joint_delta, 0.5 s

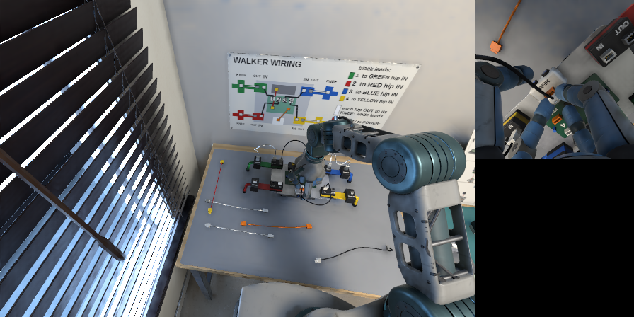R joints 64 -88 42 87 0 50 21, 543 28 104, 1 0 -100, 100 5 1, 59, tips 0 -50 158, 14 0 159, 0 28 157, -14 0 159. Torso joints 577. Base. Camera 16 178 805, 65 13 -75, 19 -98 0

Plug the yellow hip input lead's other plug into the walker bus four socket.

R501496472510499522508501t500500500i486500493m500501501r514500493 B500500500
